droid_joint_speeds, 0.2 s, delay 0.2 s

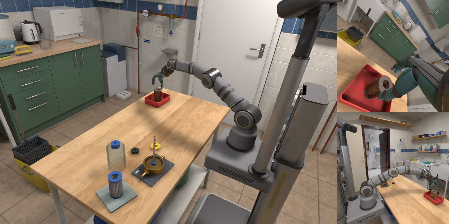R joints 11 55 -18 47 25 39 -17, 694 -193 958, 8 -4 -100, 97 -23 9, 66, tips 12 0 105, 18 79 106, 3 79 105. Torso joints 510. Base. Camera -34 975 1558, 41 -76 -50, -86 -50 6

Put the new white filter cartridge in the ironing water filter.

[-0.39, -0.60, 0.05, 0.80, -0.15, -0.18, -0.04, 0.00, 0.000, 0.000, 0.000, 0.000, 0.007, -0.002, 0.000, 0.000, 0.000, 0.000, 0.000, 0.000, 0.00]
